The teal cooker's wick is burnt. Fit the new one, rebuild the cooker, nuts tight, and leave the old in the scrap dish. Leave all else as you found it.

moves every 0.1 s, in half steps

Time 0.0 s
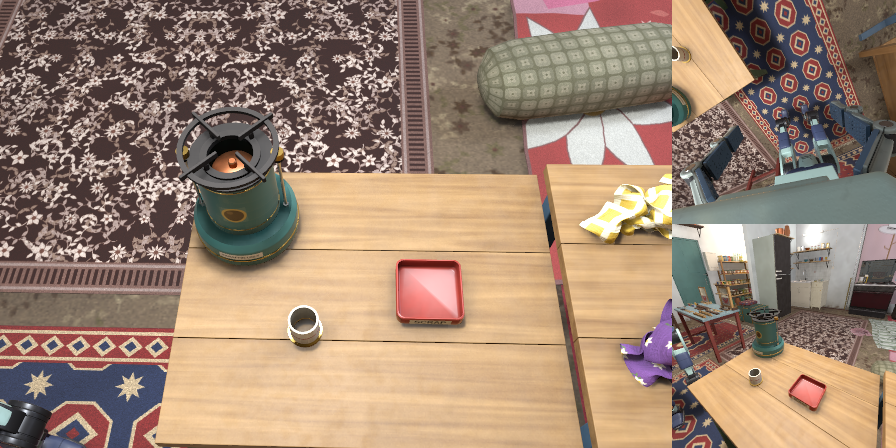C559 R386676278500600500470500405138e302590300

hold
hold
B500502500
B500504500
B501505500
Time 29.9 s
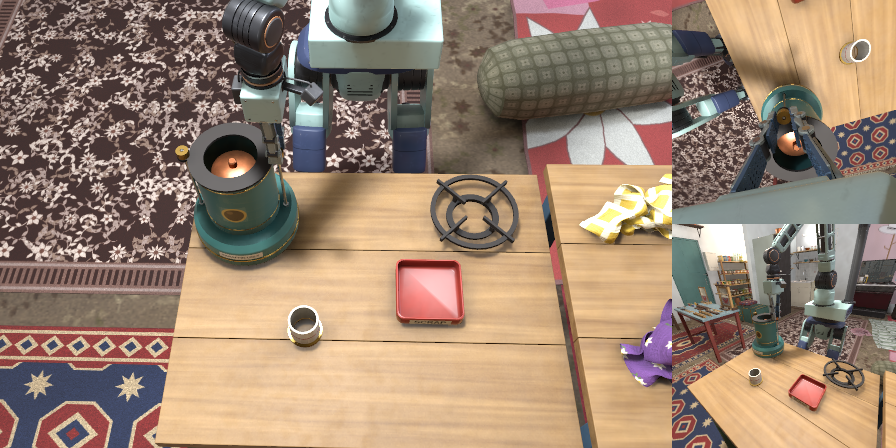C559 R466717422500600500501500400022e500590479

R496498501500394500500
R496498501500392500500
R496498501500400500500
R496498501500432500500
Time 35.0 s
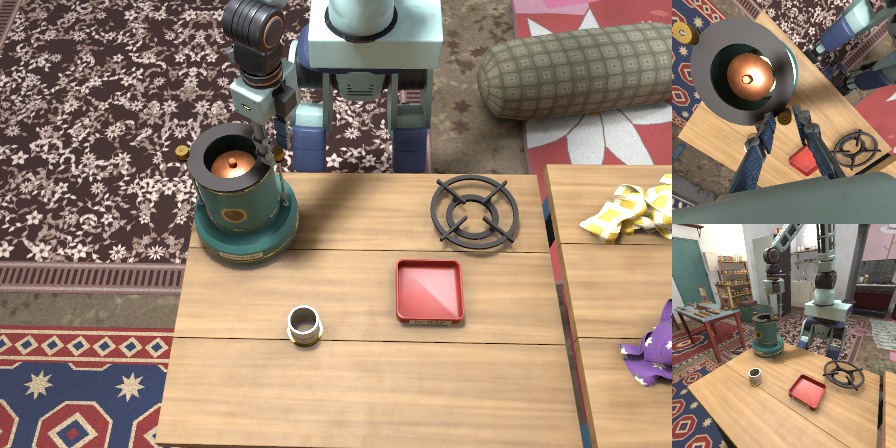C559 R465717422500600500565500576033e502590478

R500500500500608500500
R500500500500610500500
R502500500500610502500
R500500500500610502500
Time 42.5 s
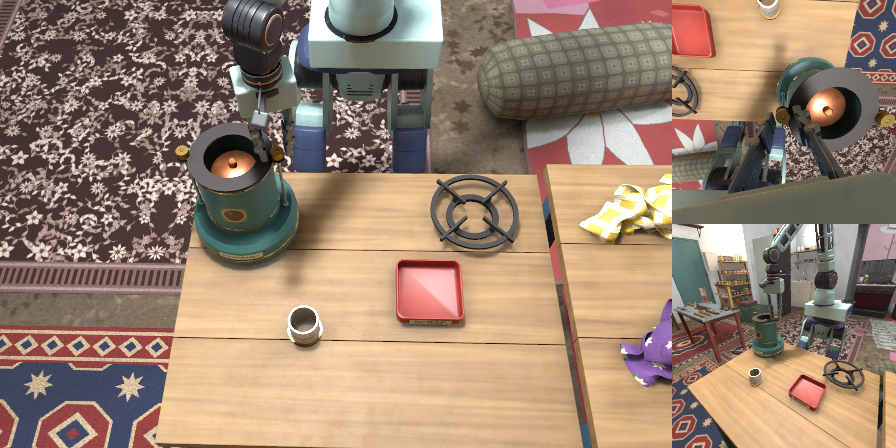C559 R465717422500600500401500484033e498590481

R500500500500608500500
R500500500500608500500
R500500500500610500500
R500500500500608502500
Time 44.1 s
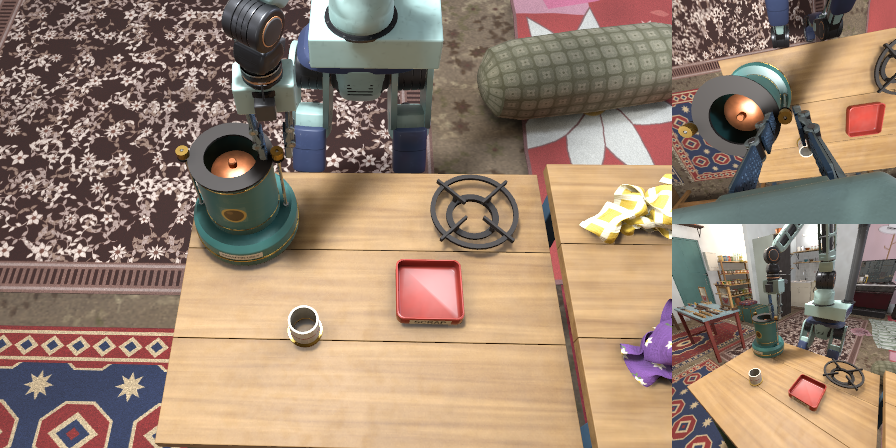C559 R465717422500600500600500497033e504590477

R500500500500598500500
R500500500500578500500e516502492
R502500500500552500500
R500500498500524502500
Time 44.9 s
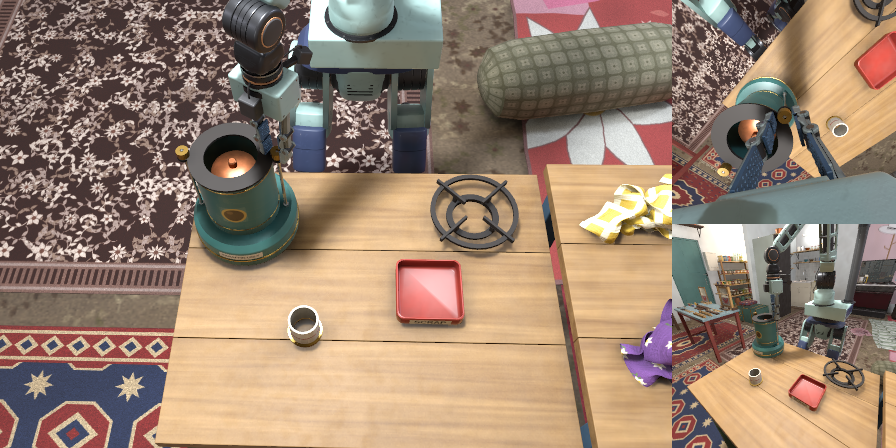C559 R465716422499600500585500447026e507591476

hold
hold
hold
hold
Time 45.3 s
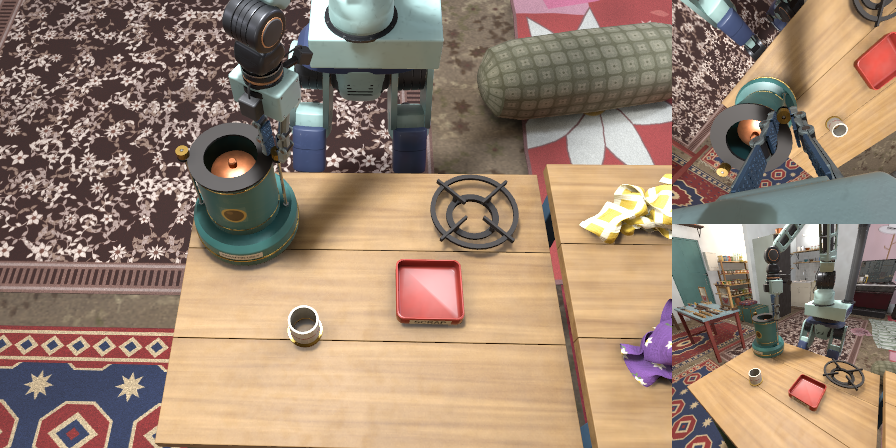C559 R466717421500600500585500447022e507591476

R500500502500490500500
R500500502500466500500
R498500501500438500500
R498500501500412498500
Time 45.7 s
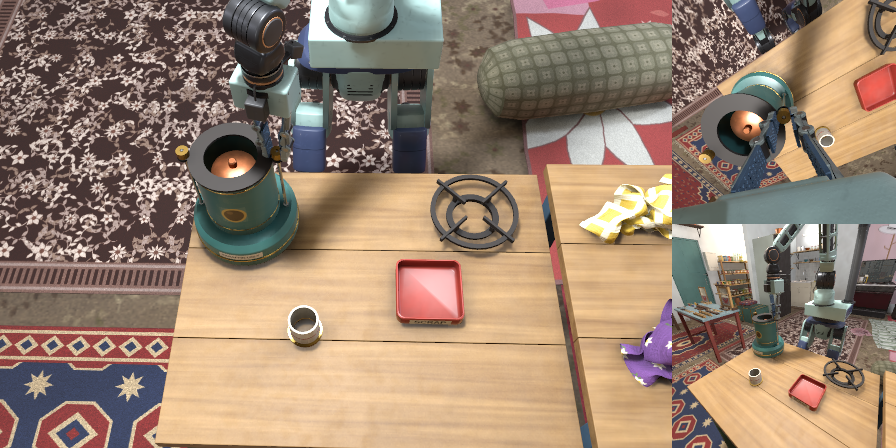C559 R466717421500600500598500479022e506590476

R498500501502396499500
R497500503500392500500
R497500503500390500500
R497500503500388500500
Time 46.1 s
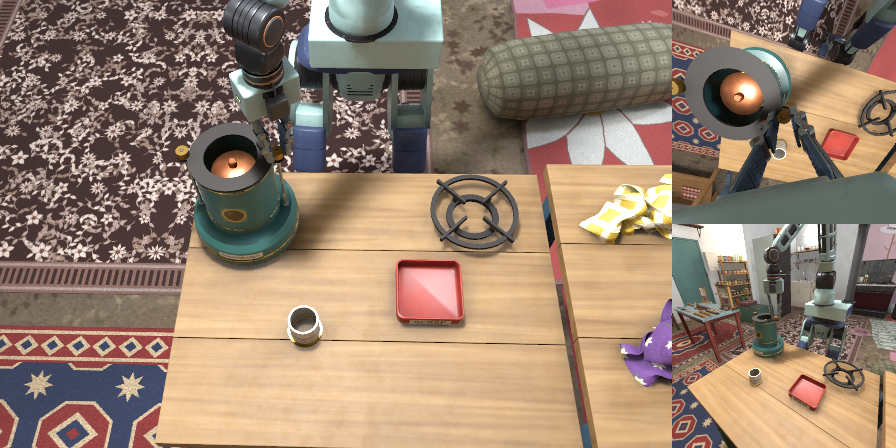C559 R466716421500600500588500548022e504590478

R497500503502390500500
R495500503502390500500
R496500501502388500500
R496500501502390500500
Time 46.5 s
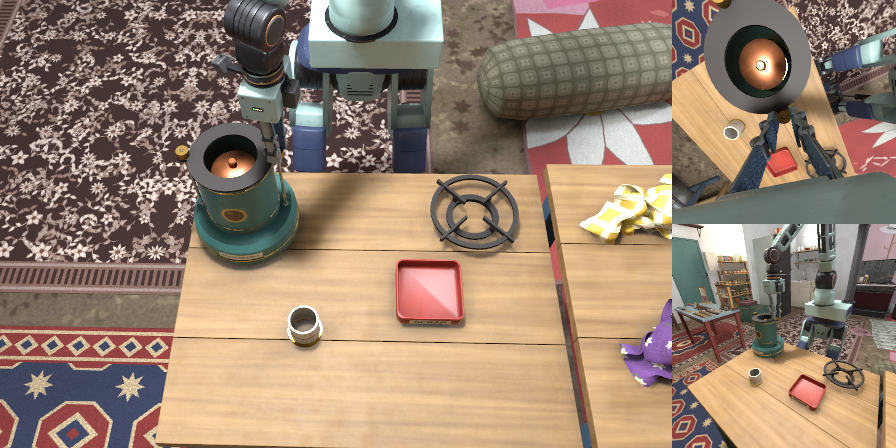C559 R466716421500600500523500597022e502590479

R496500501502390500500
R496500501502390500500
R496500501502390500500
R496500501502390500500
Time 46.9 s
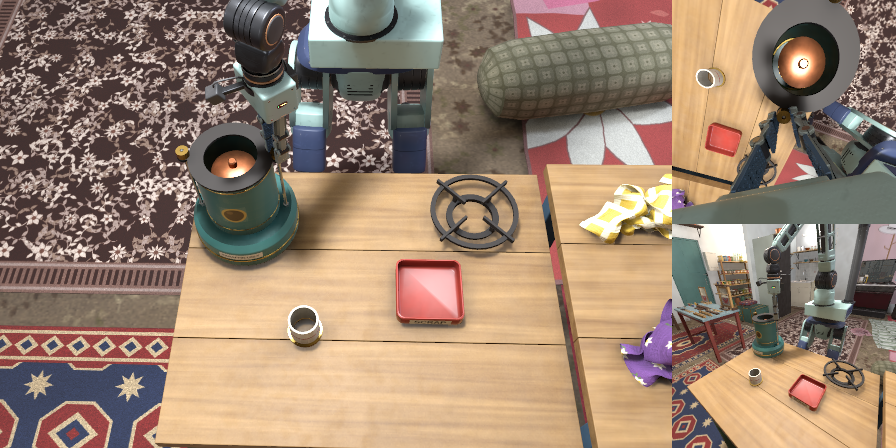C559 R466716422500600500435500576022e500590480

R496500501502390500500
R496500501502388500500
R496500499502388500500
R496500499500390500500
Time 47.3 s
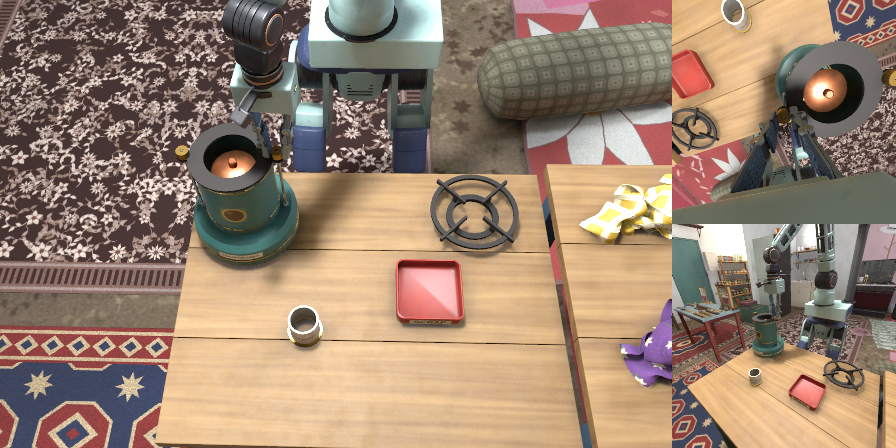C559 R466716422500600500400500503022e499590480

R496500499500390500500
R496500499500390500500
R496500499500390500500
R498500500500390500500
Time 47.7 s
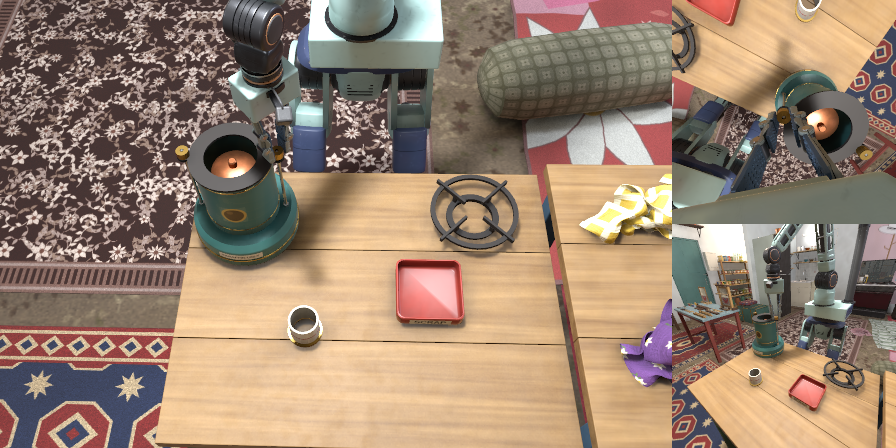C559 R466716422500600500431500428022e497590481

R498500500500388500500
R498500500502390500500
R498500501502390500500
R498500501500390500500
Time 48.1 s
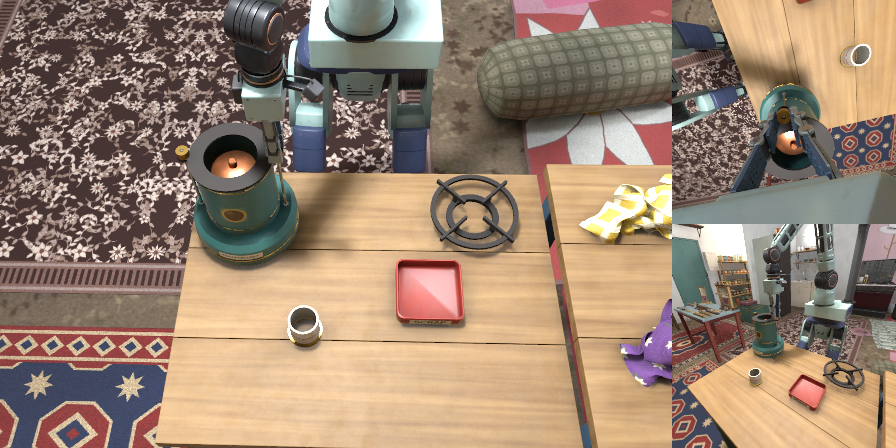C559 R466716421500600500507500400022e496590482

R498500501502390500500
R498500501502390500500
R498500501502402499500
R498500501502430500500
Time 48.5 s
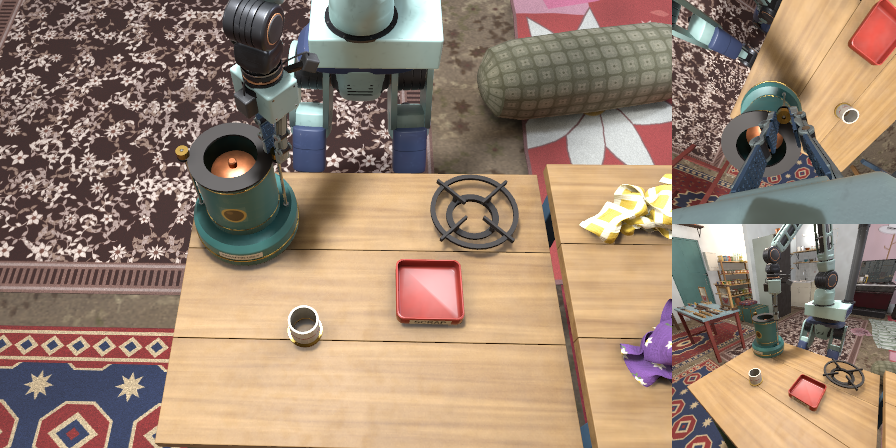C559 R466716421500600500574500432022e495590482

R498500501500448500500
R498500501500470500500
hold
hold
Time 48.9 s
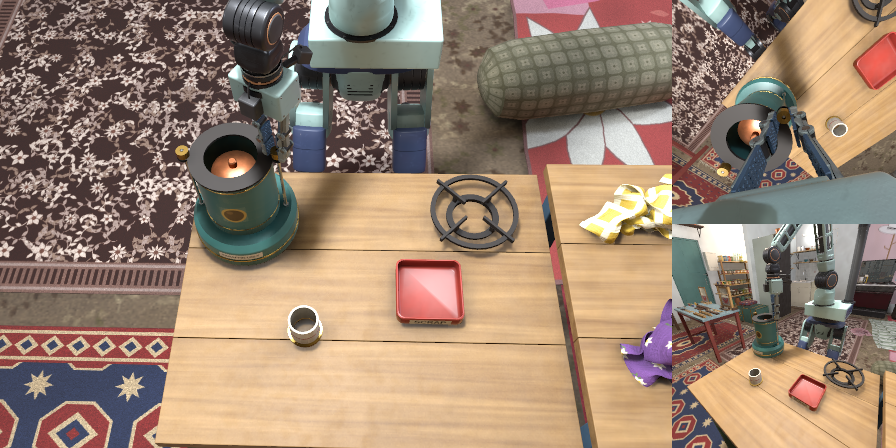C559 R466716421500600500585500448022e495590482

R500500500500500500500
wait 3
R500500500500500500511
hold
hold
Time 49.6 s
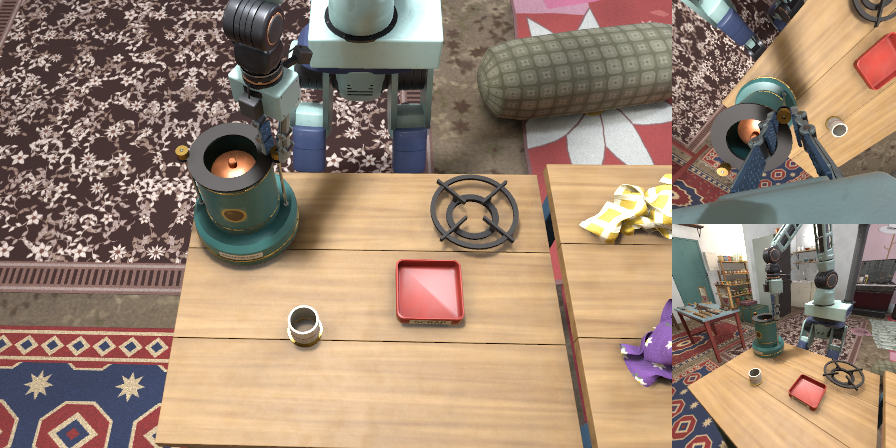C559 R466716421500600500585500448029e495590482

hold
R500500500500502500500
R498500501500518500500
R498500501500542500500
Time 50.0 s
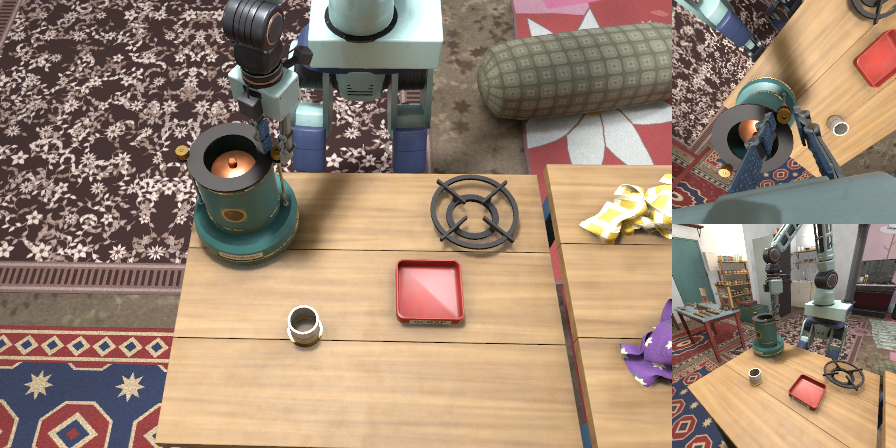C559 R466716421500600500582500443033e495590482

R500500502500570500500
R500500502502594500500
R500500500502606500500
R500500498500608502500
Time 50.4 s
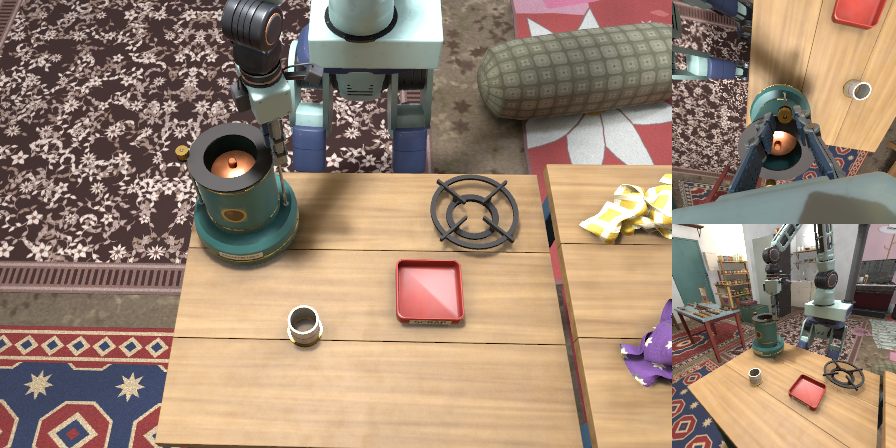C559 R465716422500600501530501404033e496590482

R500500500500608502500
R500500500500612502500
R500500500500610500500
R500500500500610500500
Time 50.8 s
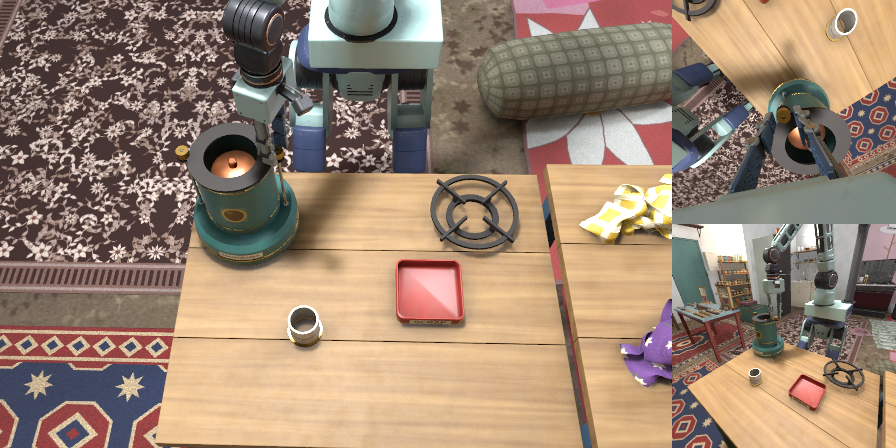C559 R466716422500600500450500413033e497590481

R500500500500610500500
R500500500500610502500
R500500500500610502500
R500500500500608500500
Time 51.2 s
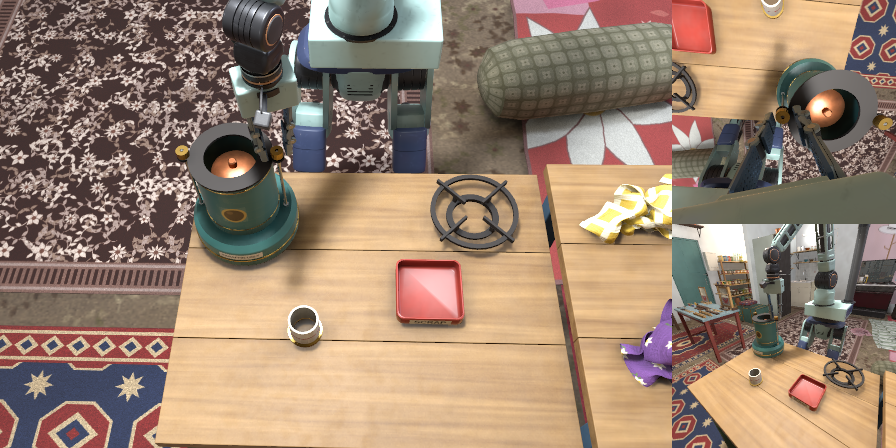C559 R465716422499600500402500480033e498590481

R500500500500608500500
R500500500500610500500
R500500500500608502500
R500500500500608502500
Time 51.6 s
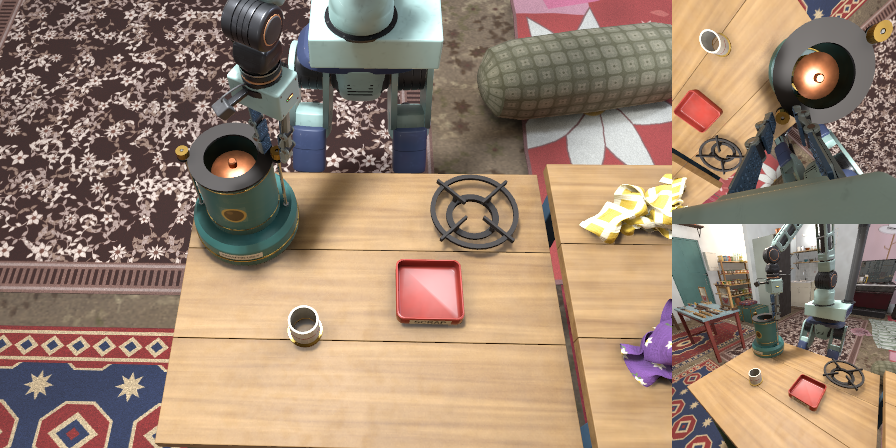C559 R465716422500600501419499559033e499590480

R502500500500610500500
R500500500500610500500
R500500500500610502500
R500500500500608502500
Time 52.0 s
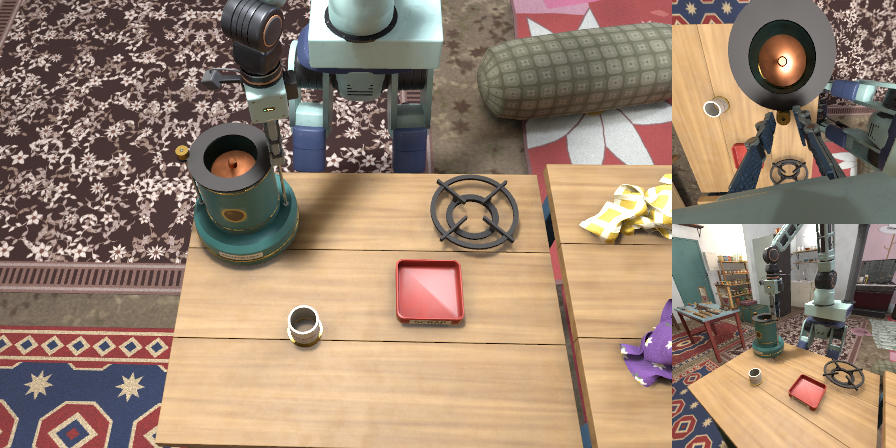C559 R465716422500600501489499599033e501590479

R500500500498608500500
R500500500498610500500
R500500500500610500500
R500500500502610500500
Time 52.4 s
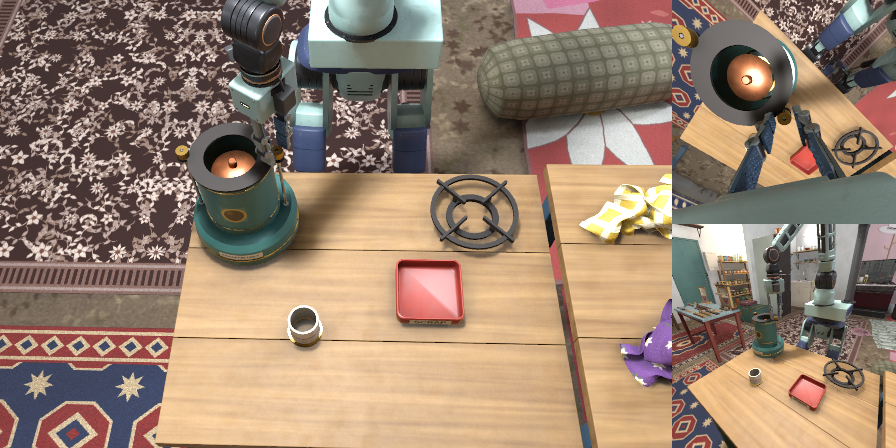C559 R465716422500600500567500574033e502590479

R500500498500608502500
R500500498500610502500
R502500500500610500500
R500500500500610500500
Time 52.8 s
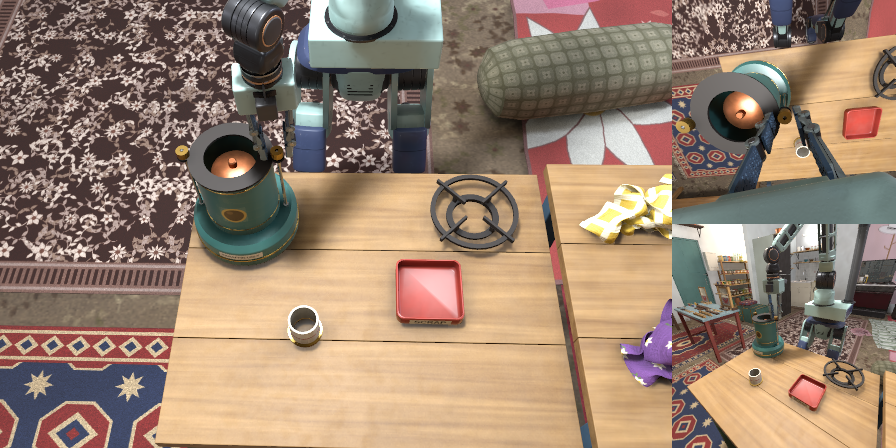C559 R466716422500600500600500501033e504590478

R500500500500594500500
R500500500500570500500e519504488
R500500500500542500500
hold
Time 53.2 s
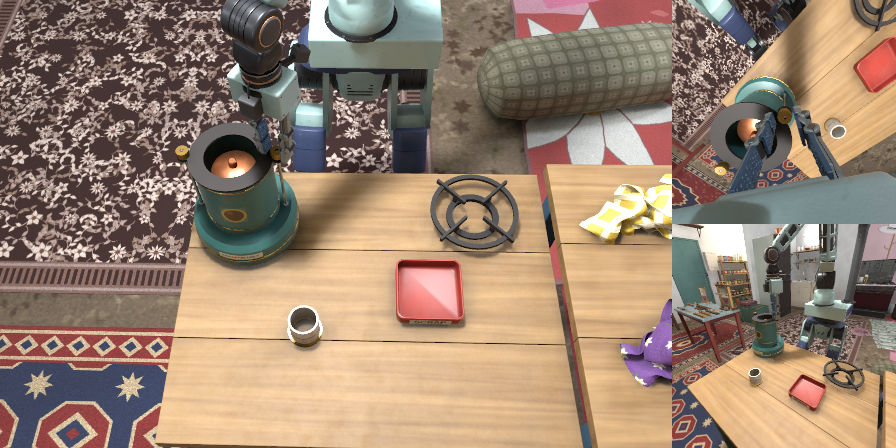C559 R466716421500600500586500448033e507591476

R500500502502504500500
R500502500500500500467
hold
hold
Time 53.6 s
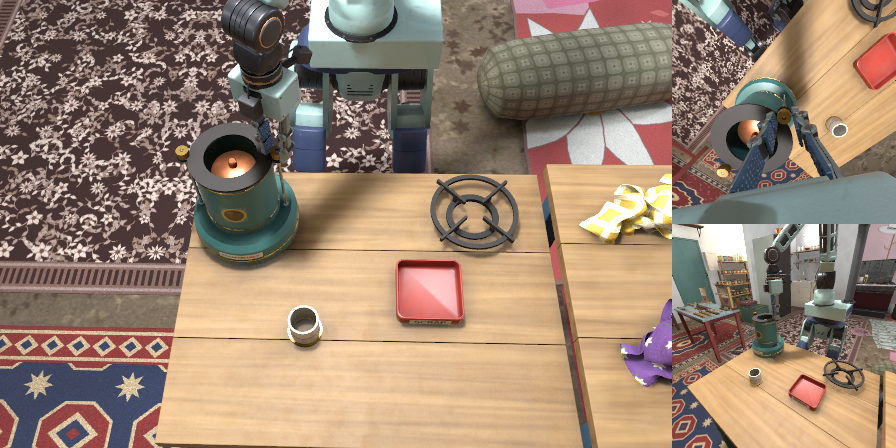C559 R466716421500600500585500447023e507591476

hold
hold
hold
hold
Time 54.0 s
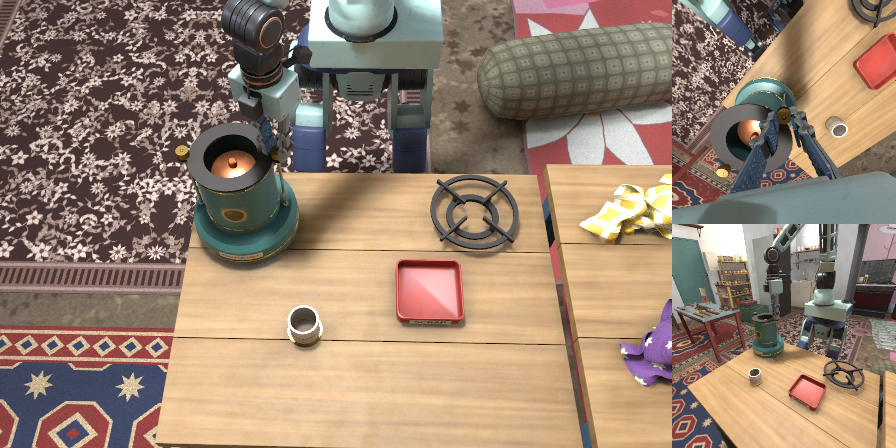C559 R466716421500600500585500447022e507591476

R500498502500482500500
R498498501500458500500
R498498501500432500500
R498498501500408500500
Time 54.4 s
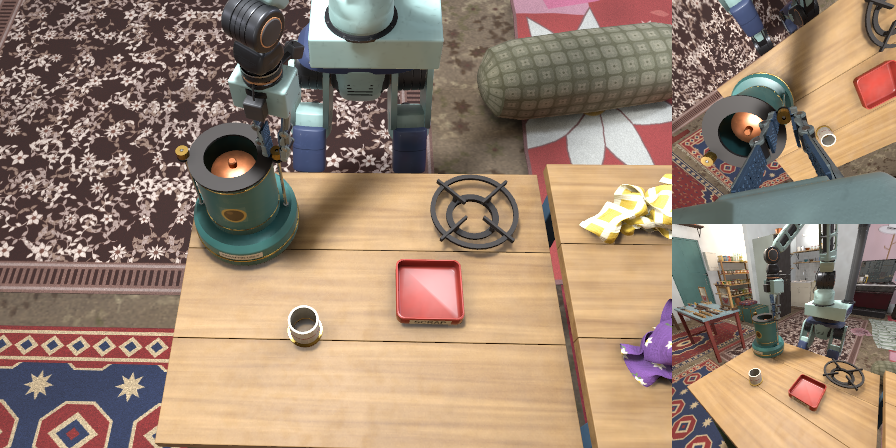C559 R466716421500600500597500475022e506591476

R498498501500396500500
R498498501500392500500
R498498501500392500500
R498498501500390500500
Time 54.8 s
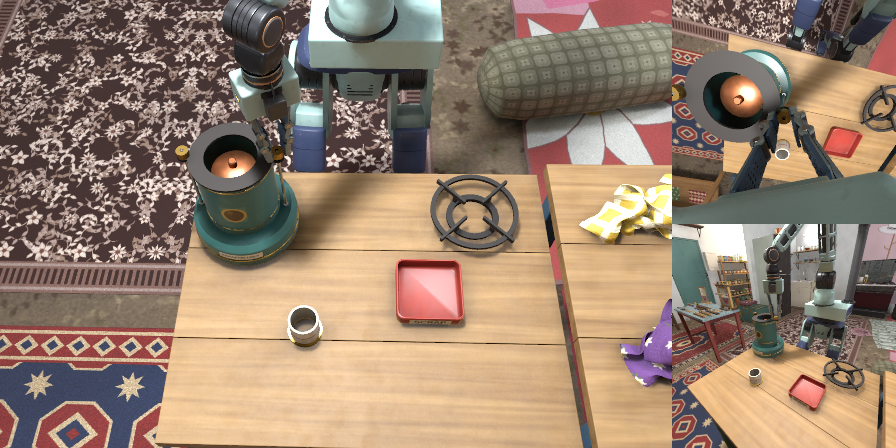C559 R466716421500600500585500553022e504590478

R498498501500392500500
R498498501500392500500
R498498501500394500500
R498498501500392500500
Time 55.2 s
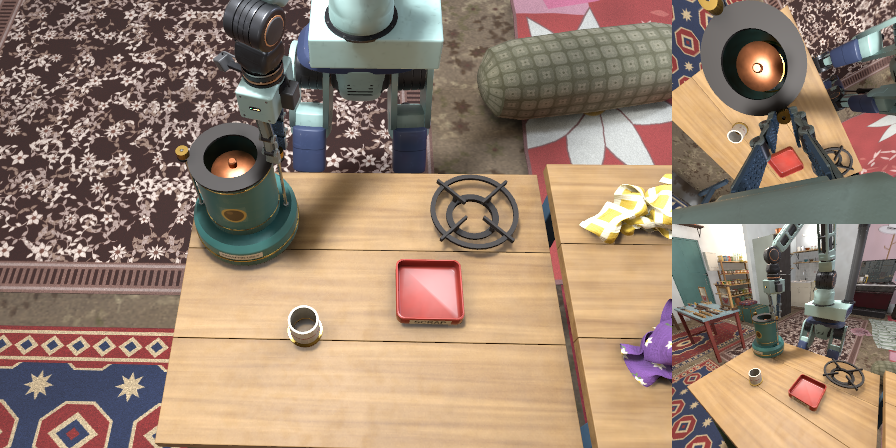C559 R466716422500600500521500598022e502590479

R498498501500390500500
R496498501502392500500
R496498501502392500500
R496498501500394498500
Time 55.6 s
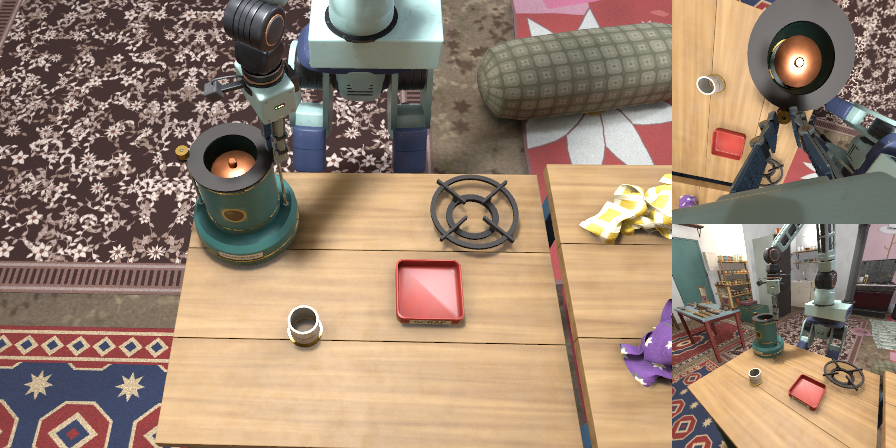C559 R466716422500600500442500581022e500590480

R496498501502392500500
R498498501500390500500
R498498501500392500500
R498498501500392500500
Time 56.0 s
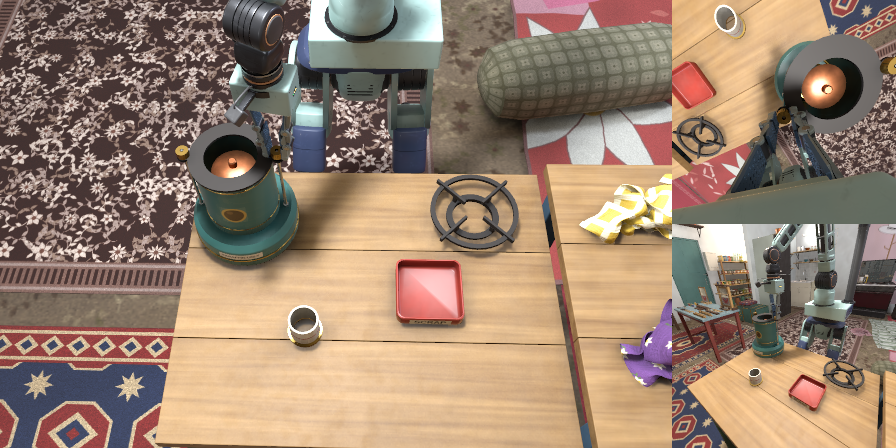C559 R466716422500600500401500514022e499590480

R496498501500390500500
R498498501500390500500
R498498501502392500500
R498498501502392500500
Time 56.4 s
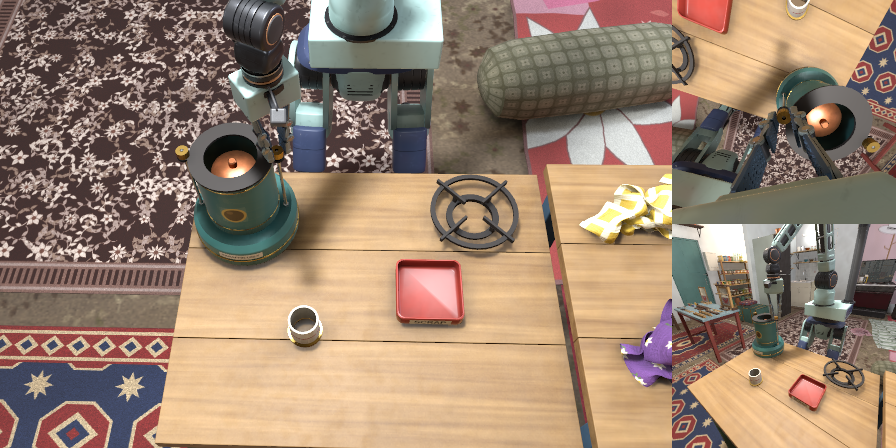C559 R466716422500600500422500437022e498590481

R498498501500390500500
R498498501500392500500
R498498501502392500500
R498498501502392500500
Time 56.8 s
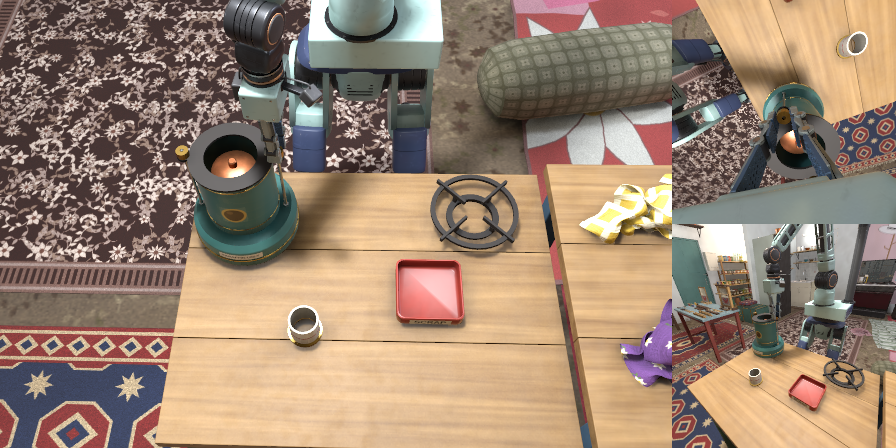C559 R466716422500600500493500400022e497590482

R498498501502392499500
R498498501502392499500
R498498501502418500500
R498498501500454500500
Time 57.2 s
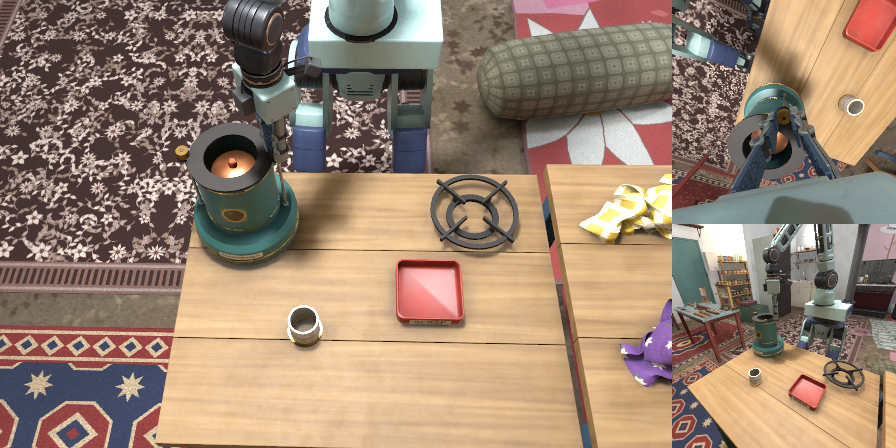C559 R466716421500600500558500419022e496590482

R498498501500474500500
R498498501500480502500
R498500501500480502500
R498500501502480500500
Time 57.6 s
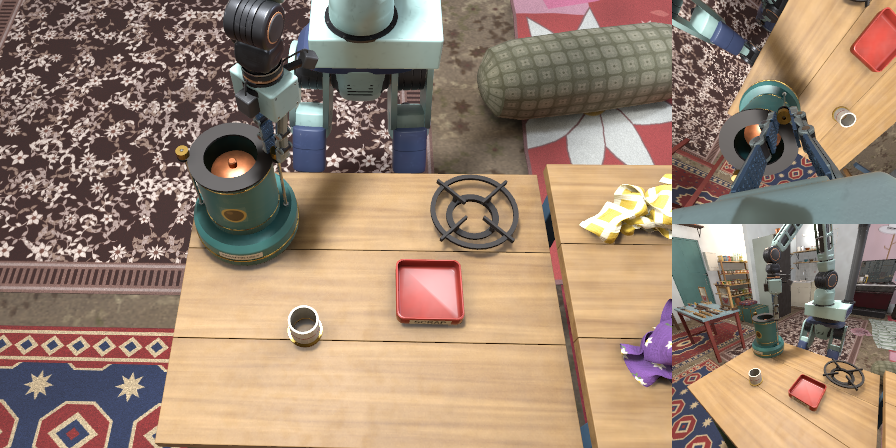C559 R466716422500600500575500434022e495589482

R498500501502480500500
R498500501500482500500
R498500501500482500500e488500505
R498500501502480500500e475500510
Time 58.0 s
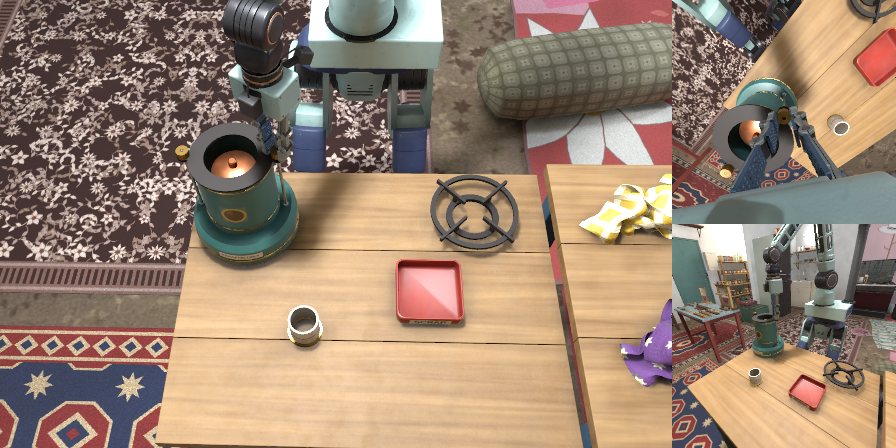C559 R466716421500600500584500446022e494590483

R498500501502480500500e466502514
R495500503500478500500e460504519
R495498503500478500500e455504522
R495498503500476500500e451506521
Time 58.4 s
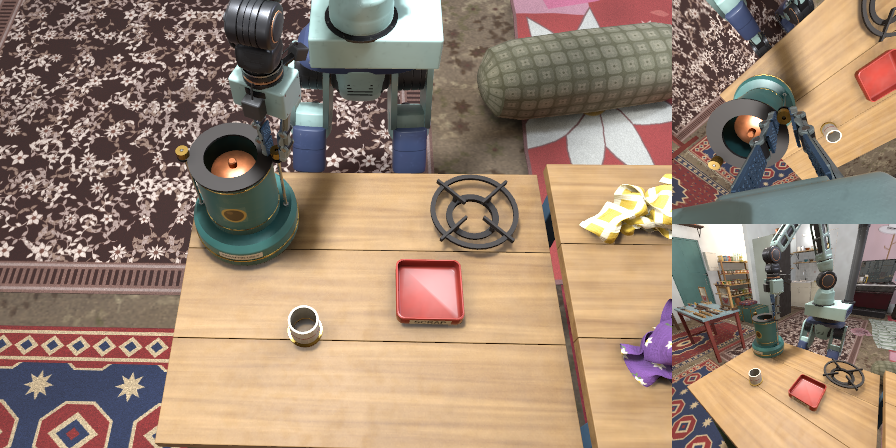C559 R466716421500600500592500461022e486590486

R495498503500476500500e449510522
R495498503500480500500e456510520
R496496501e474506514
R496494501e490502508
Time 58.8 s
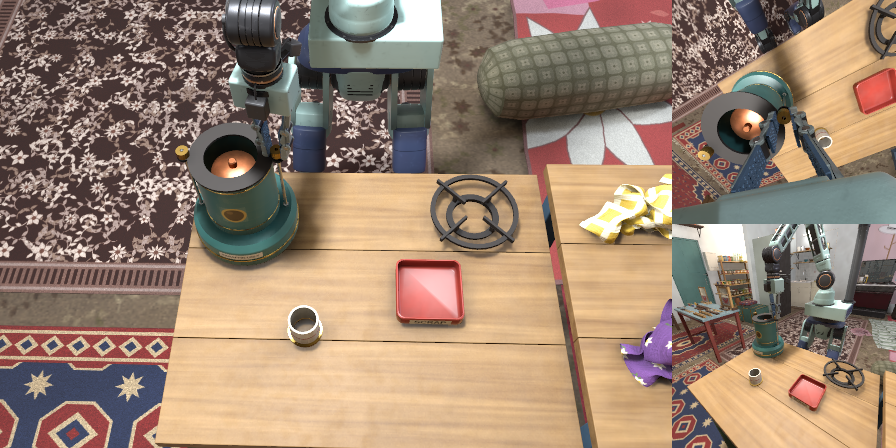C559 R466716421500600500597500474022e477592490

Re497500505
R495498503500500502500
hold
hold
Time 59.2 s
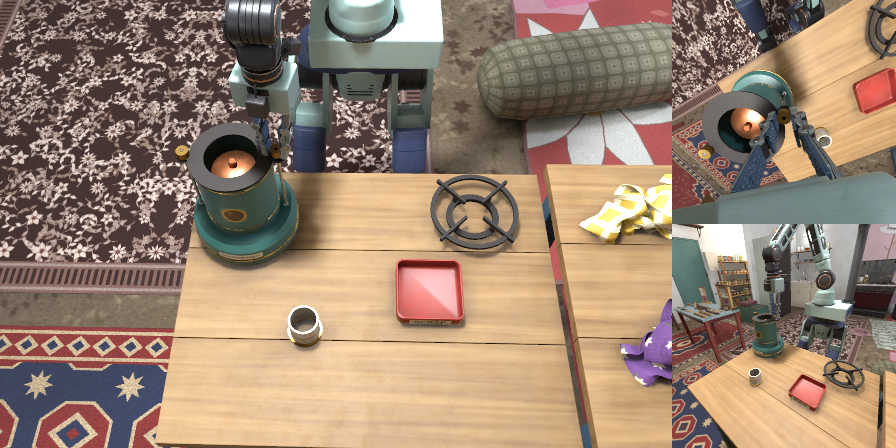C559 R466715421500600499597500475022e477592491

R495482503502500500500
R496464501e506496516
R494456492501508502500e498498518
R493460480500522500500e490502508
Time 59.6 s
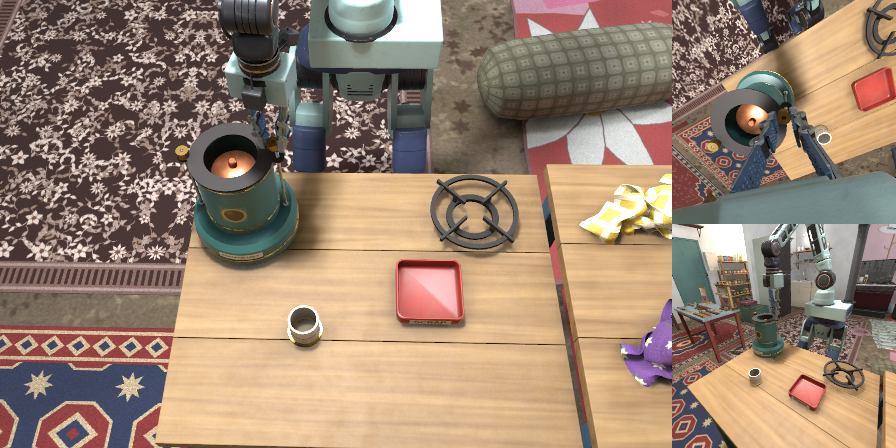C559 R465710421500600500597500474022e478591493

R489472462500548500500e483508485
R485490451500572500500
R483502444500586500500
R483510444498592501500
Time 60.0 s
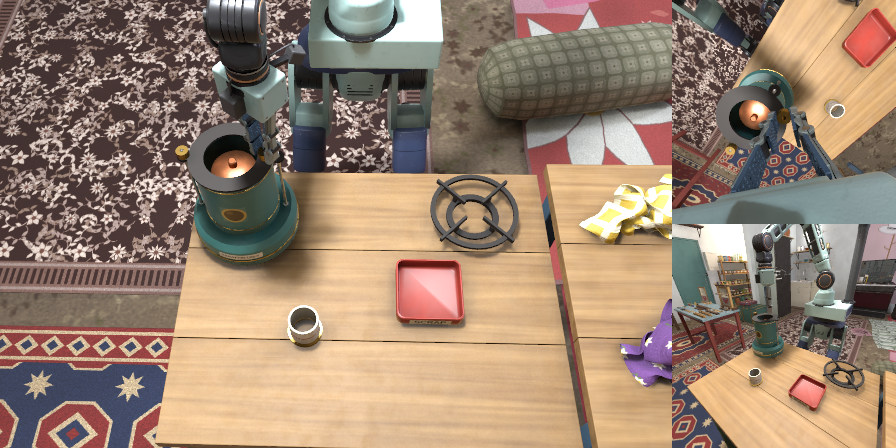C559 R462706411500600501572500430022e473594487

R483516446498594501500
R484522449498596501500
R484528451498598501500
R484530455498594501500
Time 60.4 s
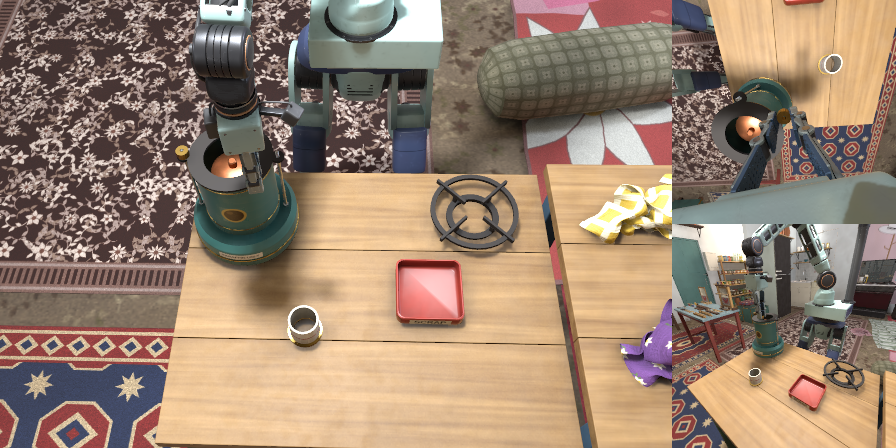C559 R458711400500600501507501400022e470599475

R486534457500594502500
R488538458500594502500
R489542460498594501500
R488544464498596501500
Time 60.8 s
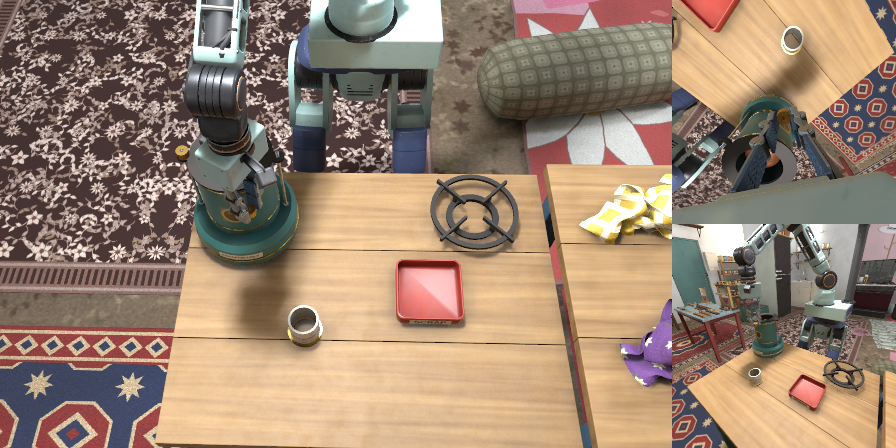C559 R455719390500600501439501421022e469604464

R489546468498596501500
R491550471500596502500
R492552475500596502500
R493554478498596501500
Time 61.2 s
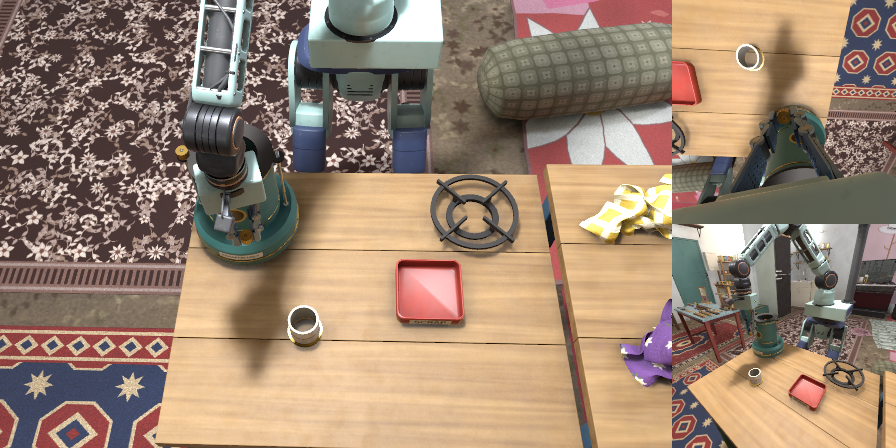C559 R453730384500600501402500481022e471610453

R494554482498596501500
R496556484498592501500
R496570484500580500500
R495582486500562500500
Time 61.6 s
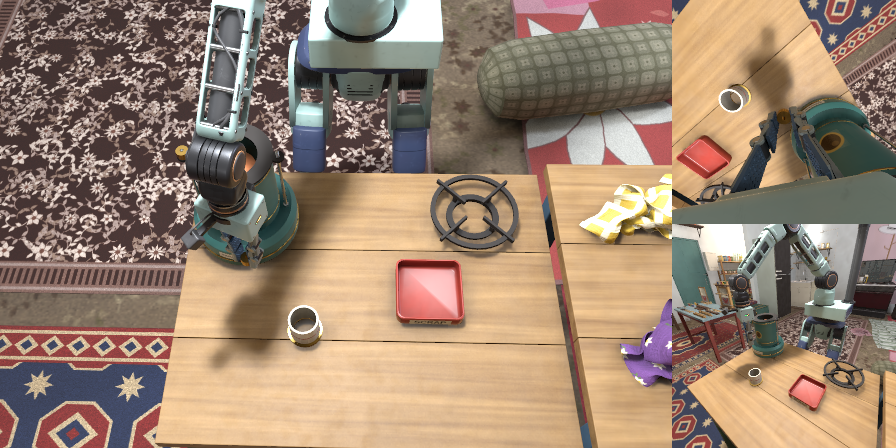C559 R452744380500600501412500547022e473617443

R496594491498534501500
R499602496498510501500
R500594498
R500580500
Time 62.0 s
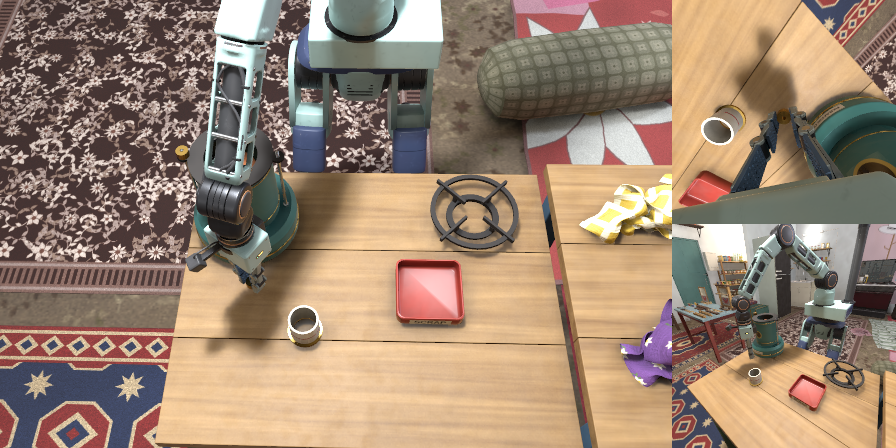C559 R451763379500600501420499560022e472630434

R500558502
R500542500
R500530498
R500524500
